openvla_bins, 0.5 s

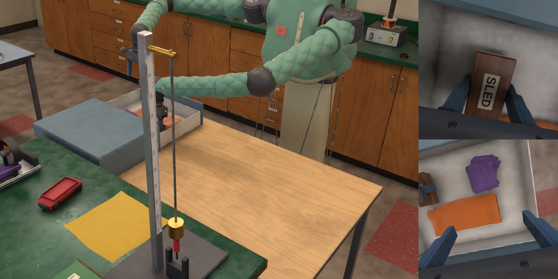R -345 -305 2152, -11 91 39, -78 -32 53, 104. L -254 -48 2074, -10 91 41, -78 -32 53, 51. Base. Camera 1065, 2 -86 -51

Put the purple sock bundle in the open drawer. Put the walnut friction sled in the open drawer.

128 128 128 128 128 128 241 128 138 133 128 128 128 97 128 128 128
